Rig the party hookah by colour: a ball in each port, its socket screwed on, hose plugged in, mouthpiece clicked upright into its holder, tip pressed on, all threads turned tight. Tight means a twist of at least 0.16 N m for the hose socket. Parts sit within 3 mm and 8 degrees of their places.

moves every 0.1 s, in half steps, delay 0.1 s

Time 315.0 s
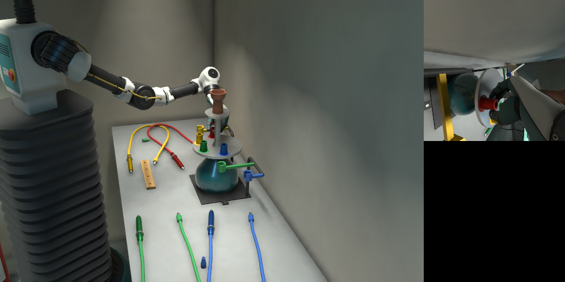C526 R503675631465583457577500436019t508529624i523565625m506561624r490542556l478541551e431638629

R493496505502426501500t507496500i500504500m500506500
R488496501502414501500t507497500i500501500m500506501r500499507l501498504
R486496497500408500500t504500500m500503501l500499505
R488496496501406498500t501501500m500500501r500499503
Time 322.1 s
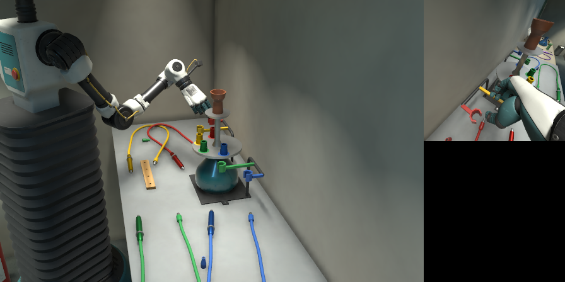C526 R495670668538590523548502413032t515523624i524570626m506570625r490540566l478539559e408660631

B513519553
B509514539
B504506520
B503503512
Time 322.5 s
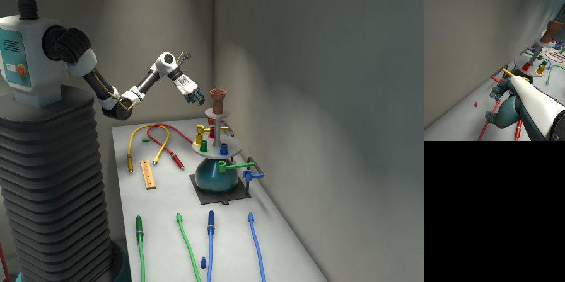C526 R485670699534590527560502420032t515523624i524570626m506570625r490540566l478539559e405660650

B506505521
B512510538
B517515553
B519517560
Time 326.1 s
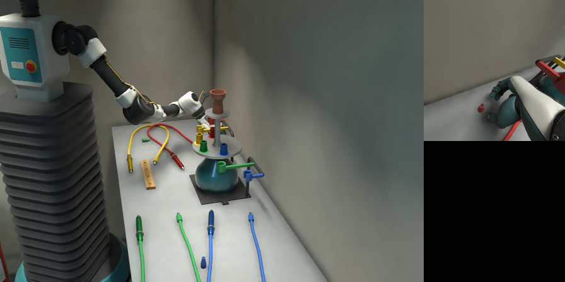C526 R508714693518595526581500441032t515523624i524570626m506570625r490540566l478539559e429654633

hold
hold
R498498504
hold
hold
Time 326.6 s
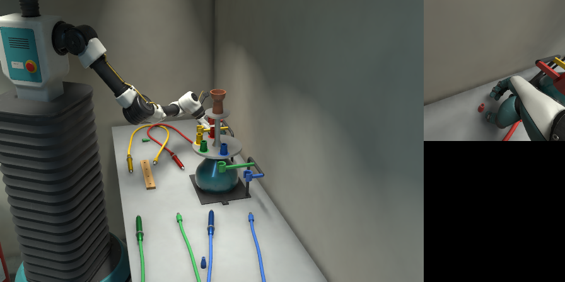C526 R508714694518595525581500441032t515523624i524570626m506570625r490540566l478539559e429654633

hold
R503512508
R508530515
R509536518
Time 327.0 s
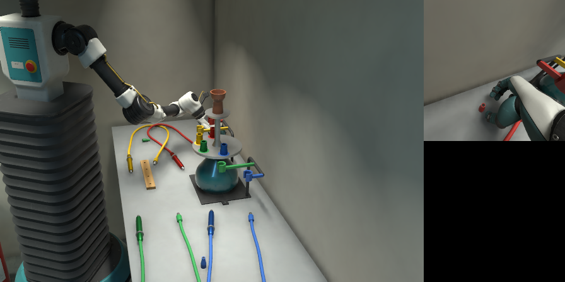C526 R509715694518595525581500441032t515523624i524570626m506570625r490540566l478539559e428655635

R506534514
R505530512
R503528508
R502514505
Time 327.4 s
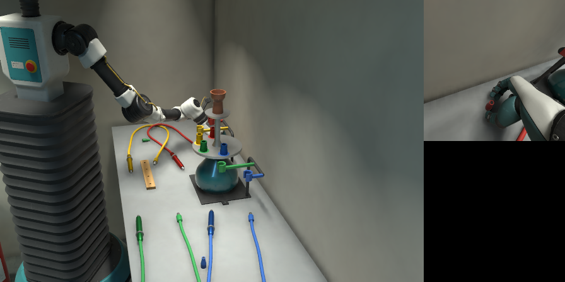C526 R510723698518595525581500441032t515523624i524570626m506570625r490540566l478539559e425657644

hold
hold
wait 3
R499496497
hold
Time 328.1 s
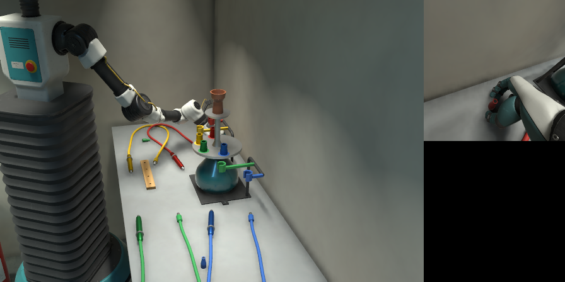C526 R511726698518595525581500441032t515523624i524570626m506570625r490540566l478539559e425657647

hold
hold
Rt500505500i500494500m500496500
hold
Rt500505500i500494500m500495500
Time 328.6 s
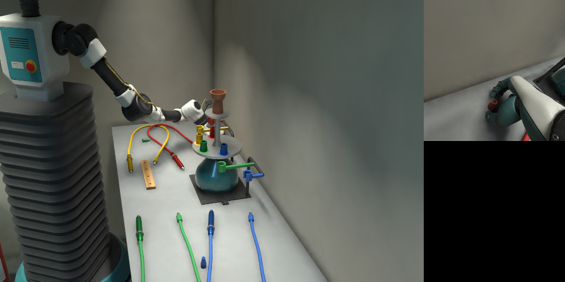C526 R511726698518595525581500441031t515524624i524569626m506570625r490540566l478539559e425657646

Rt500505500i500494500m500495500
Rt500505500i500494500m500495500
Ri500494500m500495500
Rt500505500i500494500m500495500
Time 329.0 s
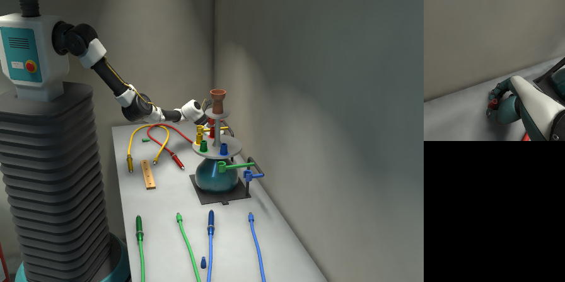C526 R511726698518595525581500441017t515530625i524561626m506563625r490540566l478539559e425657646

Rt500505500i500493499m500495500
Rt500500499i500499499m500495500
Rt501508497i499495498m500497498
Rt502516494i498493497m499495497r500500497l501500498
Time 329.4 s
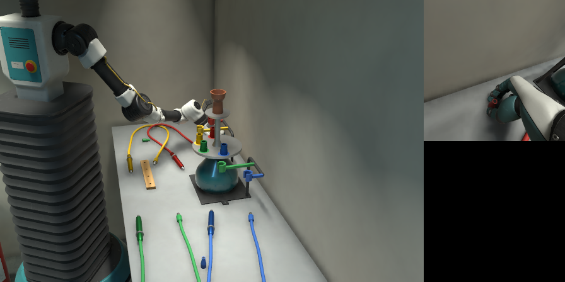C526 R511725698518595525581500441012t515531625i524557626m507559626r490540566l478539559e425657646

Rt502523492i498490496m499493495
R497488501t502518494i498492497m499493497r500500497l501501497
R497474501i498491497r500500497l501500497
R496456498m500492497r500500497
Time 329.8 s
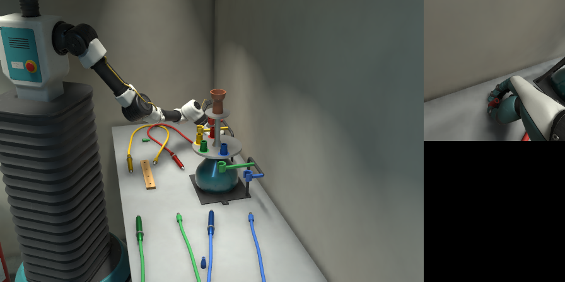C526 R511725698518595525581500441008t515534624i524556625m506559625r490540563l479539557e425657646

R490438497500502500500r500500497l500500498
R468432492500506500500
R436442485500510500500t503518494i497490496m500491495r500501497l500500498
R415454477499514502500l500501498
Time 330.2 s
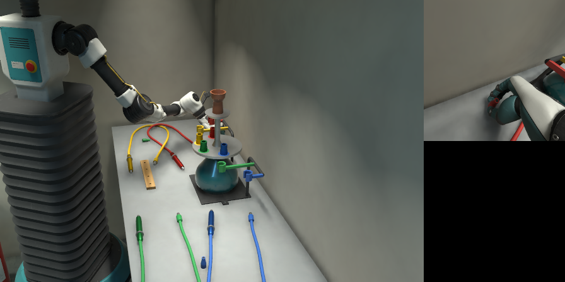C526 R508714697519595525580500440008t515534624i524556626m506559625r490540560l479540554e427656638

R409458471499514502500l500501498
R411460468499514502500m499491496r499501498
R411460463499514502500
R414466458499516502500l500501499
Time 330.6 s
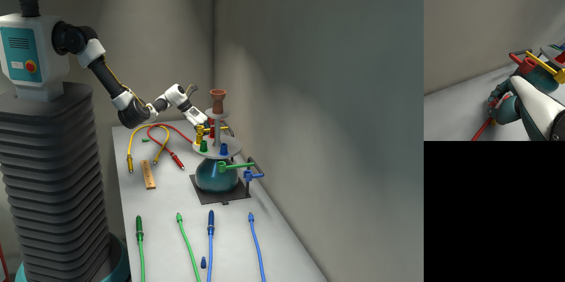C526 R491705691521595523574500432009t515534624i523556625m507559624r490541557l479541552e425655625

R415476451499518502500
R417492443500522500500r500502499
R423510435500526500500
R434520437500528500500
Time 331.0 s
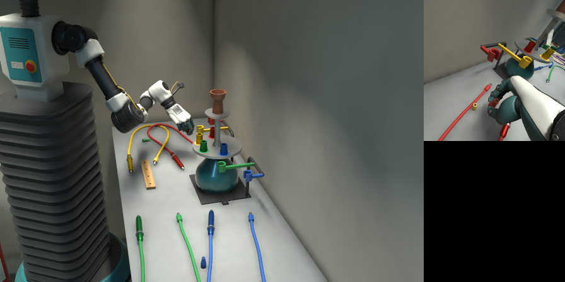C526 R473700681523595520564500423008t515534624i523556625m506559624r490542556l478541551e420655614

R445522445500526500500
R465514464498518499500
R484506483498510499500
hold
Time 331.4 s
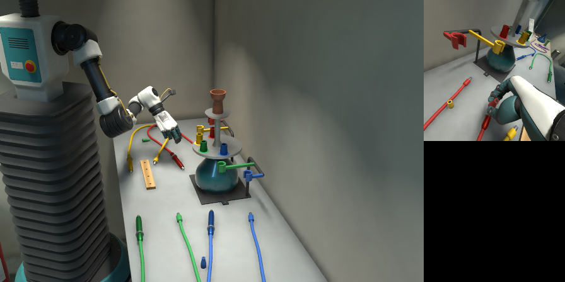C526 R462704669527595516550500413008t515534624i523556625m506559624r490543556l478542551e411657608

hold
hold
hold
R498498504
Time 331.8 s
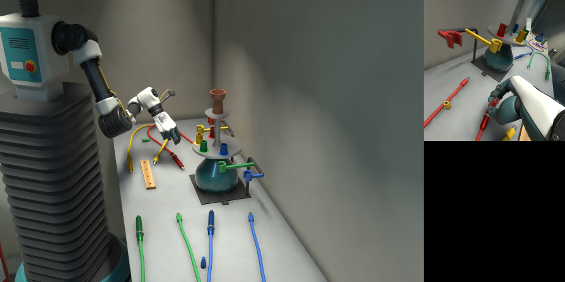C526 R462705668528595515549500413008t515534624i523556625m506559624r490543556l478542551e411657608

R499500506
hold
R498498504
hold
